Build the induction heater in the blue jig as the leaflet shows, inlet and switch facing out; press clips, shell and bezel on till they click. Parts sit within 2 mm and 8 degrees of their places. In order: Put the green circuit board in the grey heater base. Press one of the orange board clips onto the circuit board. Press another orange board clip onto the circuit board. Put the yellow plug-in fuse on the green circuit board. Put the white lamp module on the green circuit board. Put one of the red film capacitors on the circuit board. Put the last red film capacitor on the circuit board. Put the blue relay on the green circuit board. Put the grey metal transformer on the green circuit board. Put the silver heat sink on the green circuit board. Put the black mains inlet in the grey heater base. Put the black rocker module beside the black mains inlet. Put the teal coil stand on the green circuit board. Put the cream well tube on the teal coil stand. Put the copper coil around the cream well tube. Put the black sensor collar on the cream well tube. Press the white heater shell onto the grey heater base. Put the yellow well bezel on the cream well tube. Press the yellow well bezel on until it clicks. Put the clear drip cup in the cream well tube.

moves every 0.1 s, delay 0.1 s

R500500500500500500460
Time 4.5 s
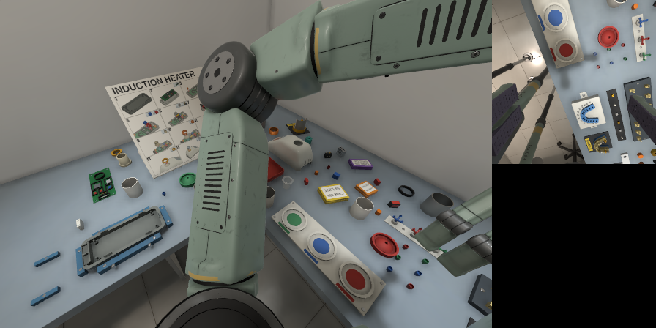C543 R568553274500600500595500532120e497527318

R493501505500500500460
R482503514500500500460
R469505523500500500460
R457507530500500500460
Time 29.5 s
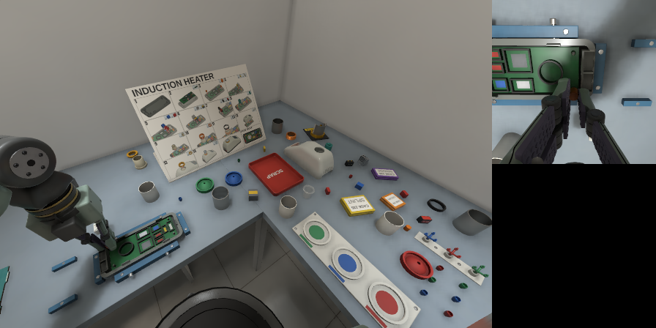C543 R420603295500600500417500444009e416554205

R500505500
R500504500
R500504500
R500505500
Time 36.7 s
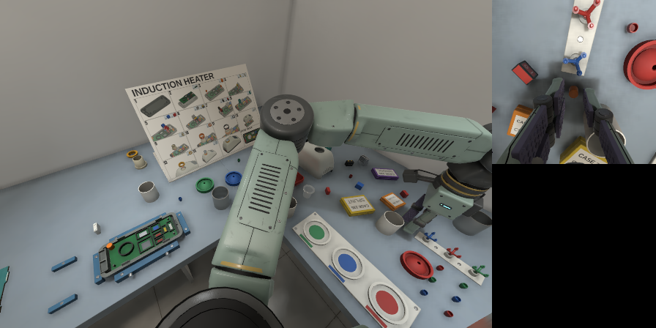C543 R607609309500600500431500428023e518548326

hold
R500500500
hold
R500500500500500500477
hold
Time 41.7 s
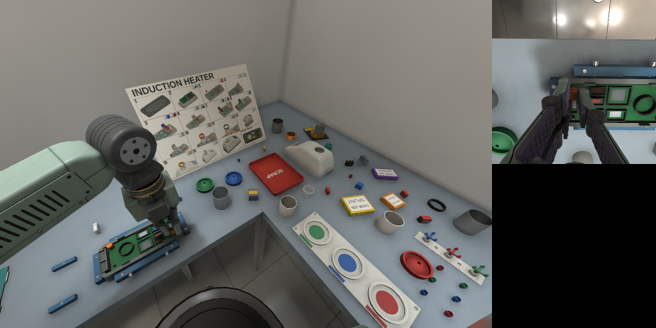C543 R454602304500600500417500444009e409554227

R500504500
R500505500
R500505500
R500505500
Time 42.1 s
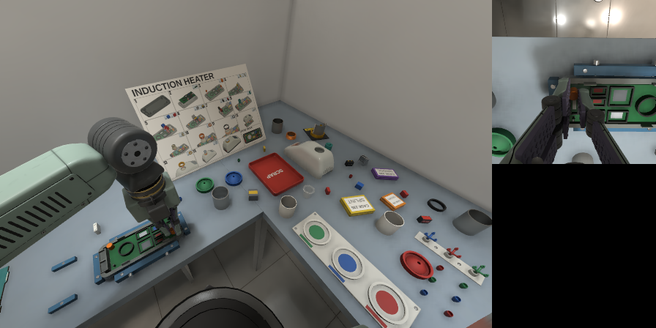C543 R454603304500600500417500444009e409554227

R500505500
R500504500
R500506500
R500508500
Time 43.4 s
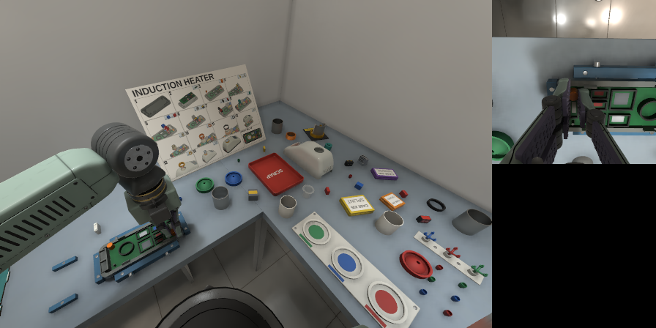C543 R454605304500600500418500443008e408555227

R500499500
R500498501
hold
hold
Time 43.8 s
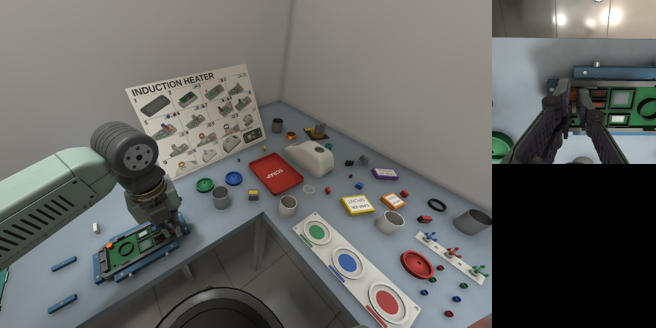C543 R454605304500600500417500444009e409555227

R500498500501500500510
R500498500501500500508
hold
hold
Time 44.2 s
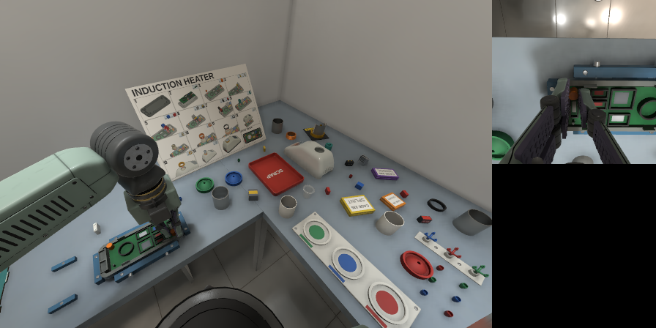C543 R454604304500600500417500444014e409555226

hold
hold
R500494500
R502487502500501500500
R509477513500502500500
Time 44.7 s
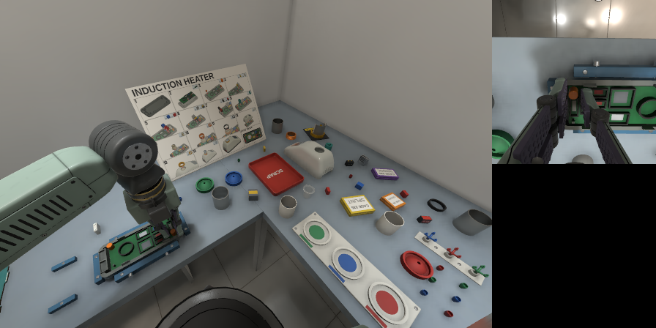C543 R454603304500600500417500444017e409554226

R519470527500504500500
R529476540499506500500
R535486549500507500500
R538494552500507500500e511486570
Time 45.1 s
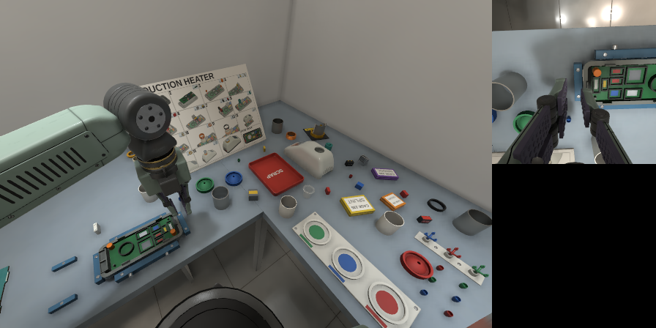C543 R462593315500600500414500449017e410545242

R538497553501508500500e511504575
R539499554501509499500e516509574
R539501554501509499500e524504567
R539502554501509500500
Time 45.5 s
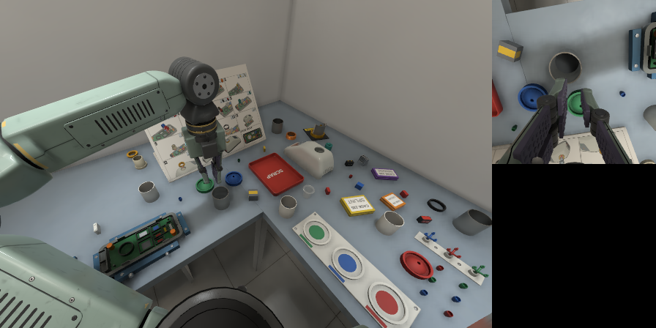C543 R478591337500600499409500459017e416543274

R539501554501509500500
R539501555501509500500
R538501554501509500500
R538502553501508500500
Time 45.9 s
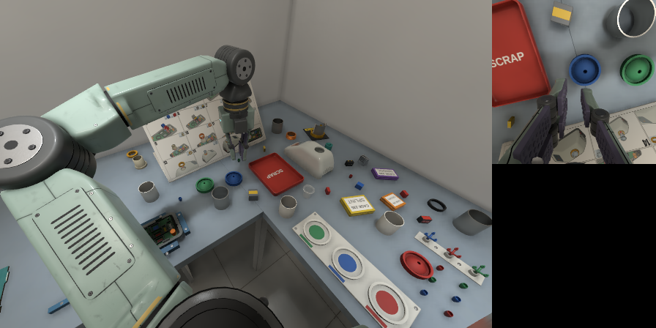C543 R496591361500600499404500472017e432543299

R538504552502507500500
R534507548502506500500
R527510540501505500500
R518513528501503500500
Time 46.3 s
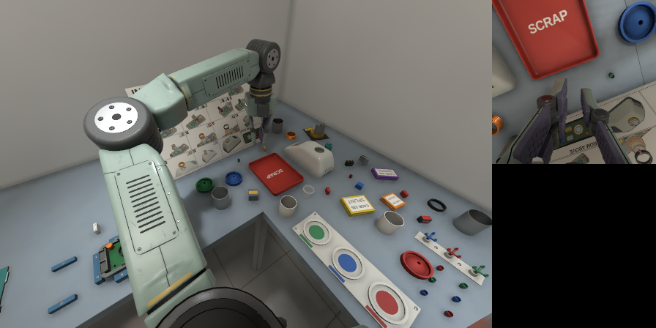C543 R512592382500600499402500482017e452545317

R511513517501502500500
R504510509
R501506503
hold
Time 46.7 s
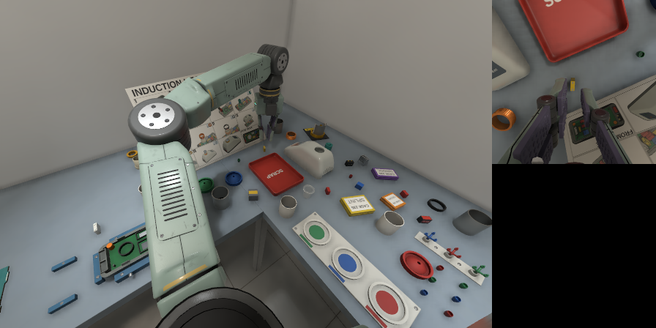C543 R518596391500600499401500486017e461549323

R499501500
hold
hold
R500510504501501500500
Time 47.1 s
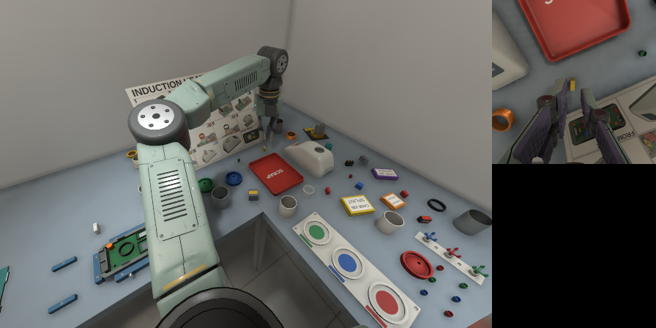C543 R518597391500600499401500486017e460549323

R500519507501502500500
R500522508500502500500
R500518507
R500515504500501500500
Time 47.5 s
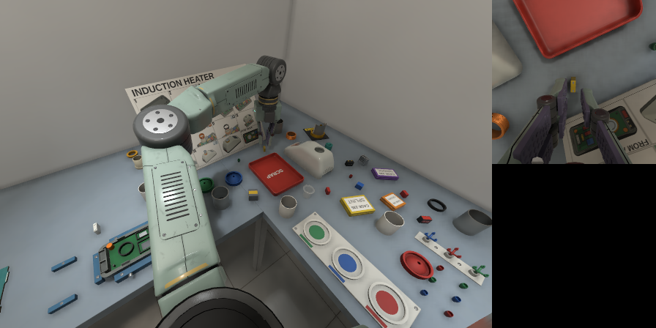C543 R518604394500600500401500488017e460552324

R501513501
R501510500
R500507500
hold
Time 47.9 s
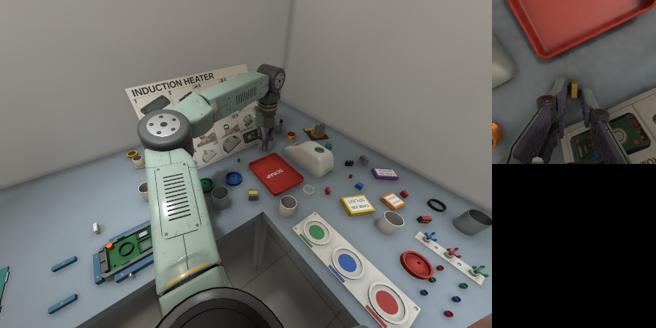C543 R518610395500600500401500489017e461555325

hold
hold
R500500500500500500490
hold
hold
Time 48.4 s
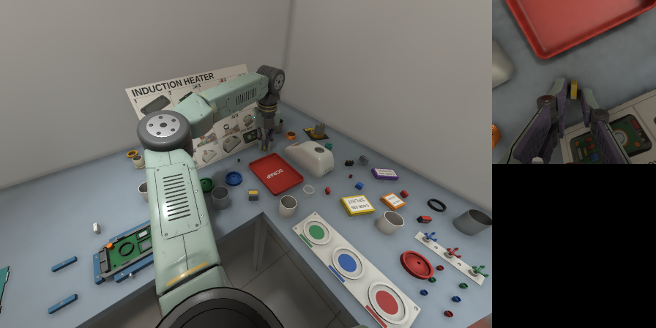C543 R518610395500600500401500489015e460555325

hold
hold
hold
R500500500500500500497
hold
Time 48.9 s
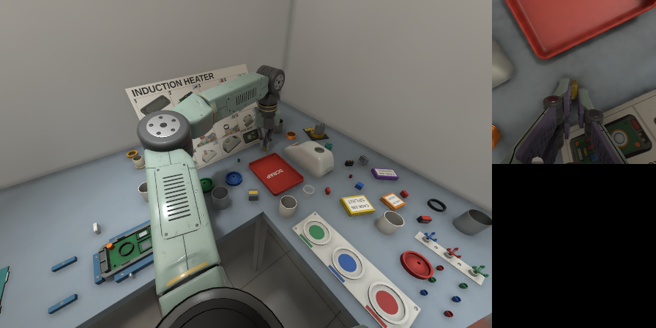C543 R518610395500600500401500489006e460555325

hold
hold
hold
R500490500
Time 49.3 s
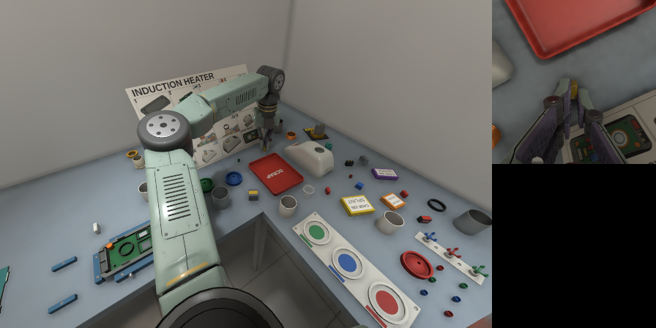C543 R518610395500600500401500489006e460555325

R499478498
R493464491500498500500
R485458482500496500500
R475463470500495500500
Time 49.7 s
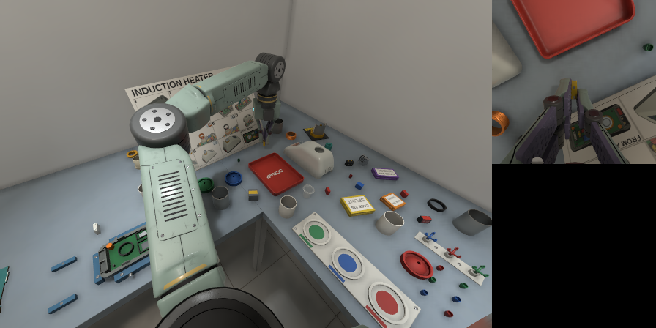C543 R516599392500600500401500487006e460551324

R468476461500494500500
R463487456499493500500e455491466
R461493453499493500500
R461498454499493500500
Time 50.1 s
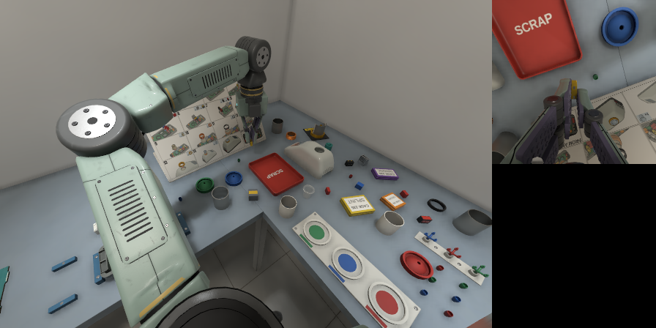C543 R500589372500600501403500476006e439543307

R461500453499492500500
R461501452498491500500
R461501453498492500500
R460501452499492500500
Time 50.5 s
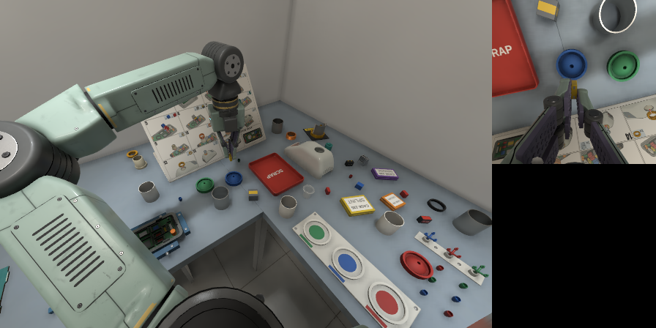C543 R485589355500600501406500466006e426542292

R460501452499492500500
R461501452499492500500e476509444
R462501453499492499500e480513444
R461504452499492500500
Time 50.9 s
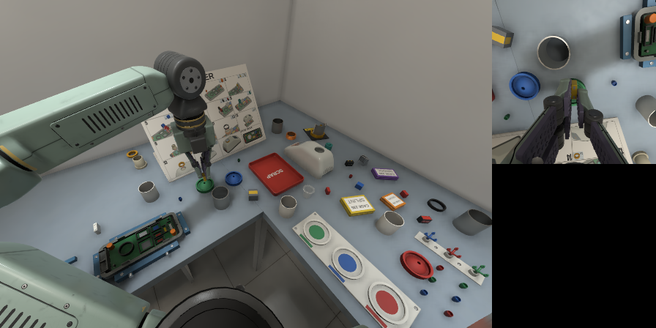C543 R468589334500600501410500456006e414543267

R461506454499493500500
R464512456498494500500
R468517461498495500500e498512445
R478522473499496500500e504502456
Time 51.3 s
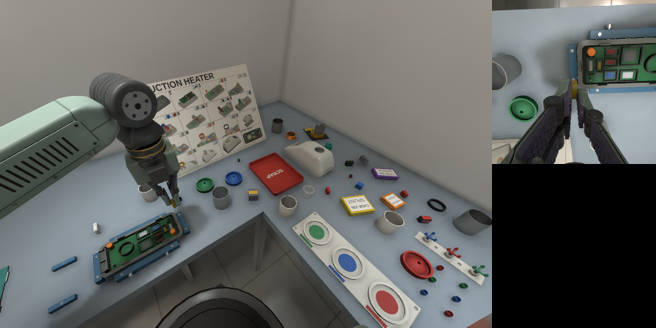C543 R452592315500600500415501447006e408550241

R487523485500497500500e503504473
R494517494e500506488
R498510498
R500506499
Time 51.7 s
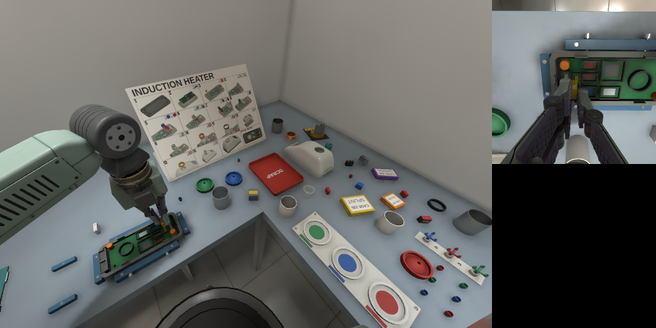C543 R447600309500600500417501444006e409553228

R500505500
hold
hold
hold
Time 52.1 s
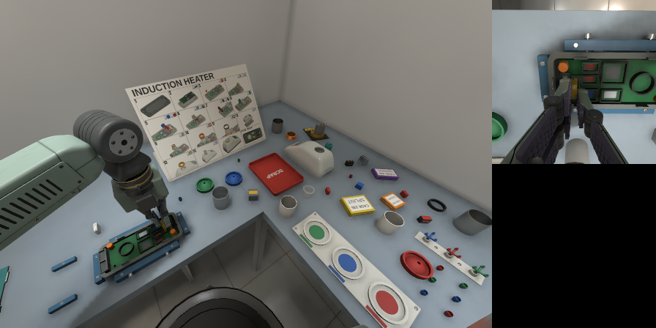C543 R447602309500600500417500444006e409553228

R499501499
R499502498
R499502498
R499503499
R500504500
